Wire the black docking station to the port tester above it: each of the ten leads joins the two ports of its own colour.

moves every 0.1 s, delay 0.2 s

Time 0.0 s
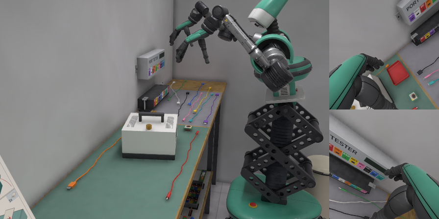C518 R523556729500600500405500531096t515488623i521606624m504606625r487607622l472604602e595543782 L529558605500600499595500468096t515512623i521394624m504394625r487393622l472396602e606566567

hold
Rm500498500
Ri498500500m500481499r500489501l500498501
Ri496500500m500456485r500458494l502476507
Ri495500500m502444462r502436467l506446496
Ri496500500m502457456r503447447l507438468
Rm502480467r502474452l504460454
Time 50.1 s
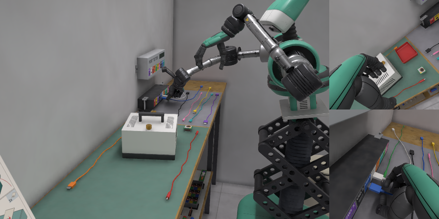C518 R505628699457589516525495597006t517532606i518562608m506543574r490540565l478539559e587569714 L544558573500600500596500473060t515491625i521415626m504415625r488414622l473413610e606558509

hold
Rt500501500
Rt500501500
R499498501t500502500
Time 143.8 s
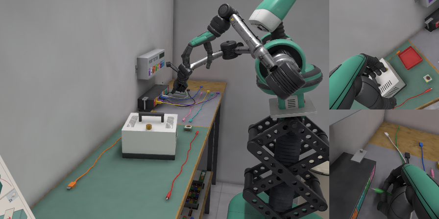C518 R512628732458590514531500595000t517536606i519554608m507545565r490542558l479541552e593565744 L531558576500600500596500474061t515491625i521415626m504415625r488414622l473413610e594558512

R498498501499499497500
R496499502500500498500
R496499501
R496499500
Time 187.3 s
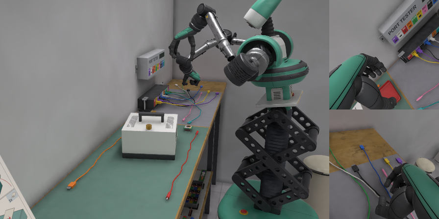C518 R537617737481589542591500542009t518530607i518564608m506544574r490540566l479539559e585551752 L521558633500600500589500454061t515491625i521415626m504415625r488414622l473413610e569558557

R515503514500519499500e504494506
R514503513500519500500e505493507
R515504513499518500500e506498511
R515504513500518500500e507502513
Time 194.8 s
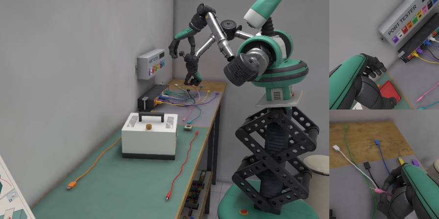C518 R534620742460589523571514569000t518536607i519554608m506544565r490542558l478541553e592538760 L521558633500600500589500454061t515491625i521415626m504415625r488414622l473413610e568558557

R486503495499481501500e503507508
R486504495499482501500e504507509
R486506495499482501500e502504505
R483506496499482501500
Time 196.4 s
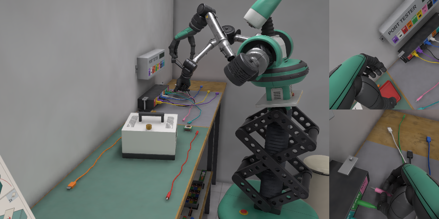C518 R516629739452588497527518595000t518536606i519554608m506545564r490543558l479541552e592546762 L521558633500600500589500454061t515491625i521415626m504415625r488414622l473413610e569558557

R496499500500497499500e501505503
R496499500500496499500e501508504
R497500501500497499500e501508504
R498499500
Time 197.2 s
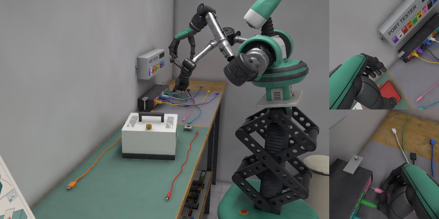C518 R514628739454589495523517596000t518536606i519554608m506545564r490543558l479541553e592549763 L521558633500600500589500454061t515491625i521415626m504415625r488414622l473413610e568558557

R498500501499501498500
R497499501499501498500
R497499500
R497499501
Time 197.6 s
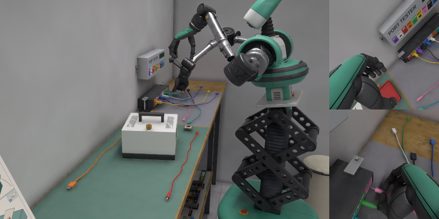C518 R513628739456589495524518595000t518536606i519554608m506545564r490543558l479541553e591549762 L521558633500600500589500454061t515491625i521415626m504415625r488414622l473413610e568558557

R497500500
hold
Rt502504498i501495497
Ri501494497
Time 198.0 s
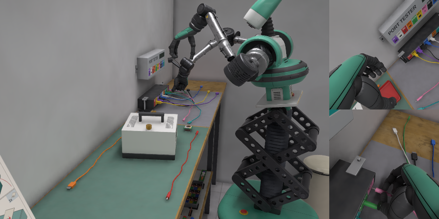C518 R512628739456590494524518595000t517536606i519554608m506545564r490543558l479541553e591549762 L521558633500600500589500454061t515491625i521415626m504415625r488414622l473413610e568558557

Rt502505497i501494496m500500499r500500499l500500499
R498500501t501508496i501491495
R497500502t502515492i503485490m500499500
R495500502499501500500t503523486i505479484m500500501
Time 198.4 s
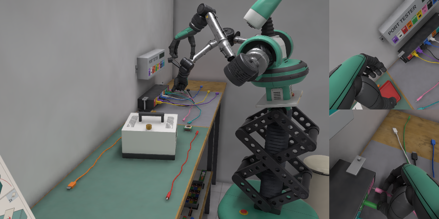C518 R512628739456590494524518595000t518536606i519554608m506545564r490542557l478541552e591549762 L521558633500600500589500454061t515491625i521415626m504415625r488414622l473413610e568558557

R493499502t504524484i506478482m499500500
R491499503498501501500m500501499
R492500503498501501500i506477481r500501499
R491499504
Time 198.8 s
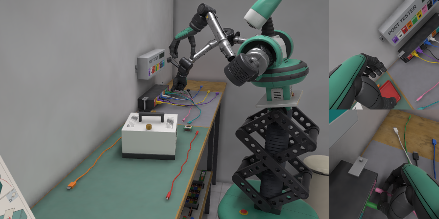C518 R511629740456590493525519595000t517537606i519554609m506545564r490542557l478541552e591550761 L521558633500600500589500454061t515491625i521415626m504415625r488414622l473413610e568558557

hold
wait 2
R496498502t503512493i503487492
R497498501t500500501i500499500
R497498501t500499500i500501500
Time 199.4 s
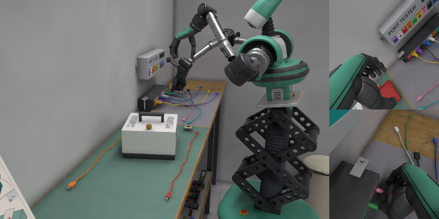C518 R510629740455589493525520595000t516537606i519554609m506545563r490543556l478541551e591551762 L521558633500600500589500454061t515491625i521415626m504415625r488414622l473413610e569558557

Rt500498500i500502500
Rt501497499i500502499
Rt501497500i500503500
Rt501493500i499509499m500499504r500498503l500499502
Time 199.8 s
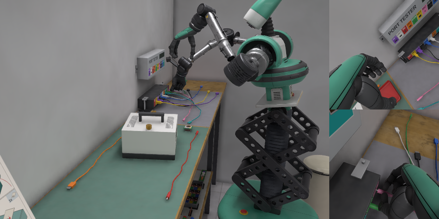C518 R509628740455589493525520595000t516536606i519556609m506545563r490543556l478541551e590550761 L520558633500600500589500454061t515491625i521415626m504415625r488414622l473413610e568558557

Rt501496500i499507499m500500506r500499503l501497503
R502500500t501498500m500500506r500498507l500498505
Rm500500506l500500504
Rm500499505r500500504l500500503
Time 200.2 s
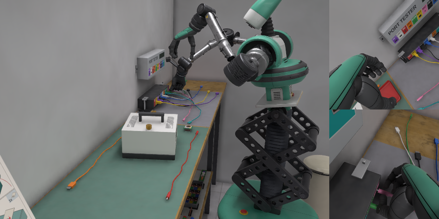C518 R510628740455589493526521594009t517530606i518564608m506545568r490542560l479539554e591550762 L521558633500600500589500454061t515491625i521415626m504415625r488414622l473413610e568558557

Rr500500502
Rr500500502l500500502
Rm500500501l500500502
R507499499t500505500i500495500r500499502
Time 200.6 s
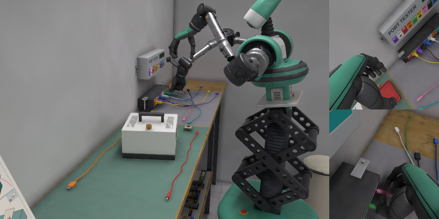C518 R510628740455589493526520594008t517531606i518564608m506544573r490541564l478539558e591550762 L521558633500600500589500454061t515491625i521415626m504415625r488414622l473413610e568558557

R518499495501500501500l501500501
R519499494502499502500
R510501497502499502500i501495500
R501502499502499501500i501495500
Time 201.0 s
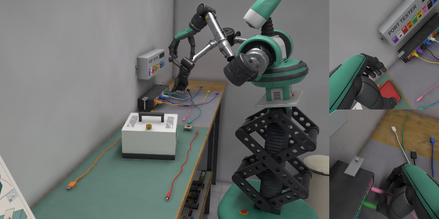C518 R515628739454588494525520595001t517535606i518560608m507544574r490540566l479539559e593549764 L521558633500600500589500454061t515491625i521415626m504415625r488414622l473413610e568558557

R498503500502499501500t500501500i501495500
R497502500t500502500i500495500
R497500501t500503500i500496500
R496499501500501500500t500503500i499500500
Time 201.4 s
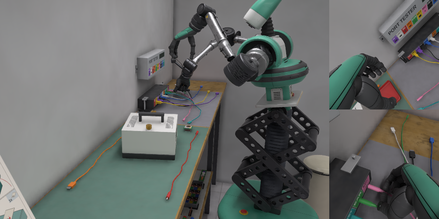C518 R515629738452588495523518596000t517537606i519554608m507544574r490540566l479539559e592549763 L520558633500600500589500454061t515491625i521415626m504415625r488414622l473413610e568558557

R495500501500502500500t500499500i500499500
R494501501500503500500t501503498i501495497m500500499r500500499l500500499
R493500502r500500498
R491500502500502501500m500500498l500500498
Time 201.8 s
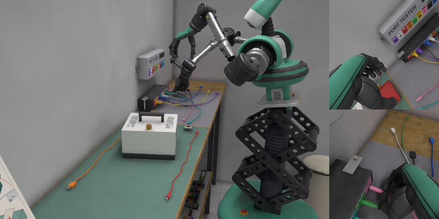C518 R514629739453588497526518595000t517537606i519554608m507544574r490540566l479539559e591550762 L521558633500600500589500454061t515491625i521415626m504415625r488414622l473413610e568558557

R489500503500502501500r500501498
R488499504500502501500t501504498i501494497m500500498
R486499504501502501500t501505498i501493497r499501498l500500499
R485499504501502501500
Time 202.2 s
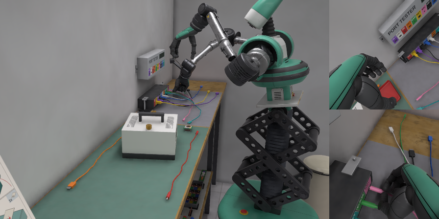C518 R514629739452588498528518594000t517537606i519554607m507544572r491541564l479539557e591551761 L522558633500600500589500454061t515491625i521415626m504415625r488414622l473413610e569558557

Rt502506498i502492497m500500499l500501499
hold
Rt502507497i502491496m500500498r500500499
hold
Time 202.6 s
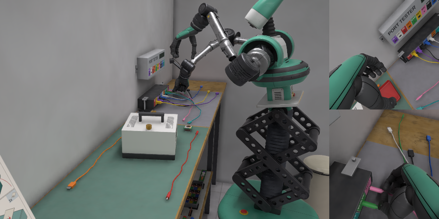C518 R513629739452588499530517594000t517537606i520554607m507544570r490541562l478540556e590551760 L522557633499600500589500454061t515491625i521415626m504415625r488414622l473413610e569558557

Rt501509496i500490496r500500499l501500499
R491500502t501508496i499491496
R498500501t501503499i499498499m500500502r500500501l500499501
R502501500t502496501i499509501m500499504r500499503l500499503
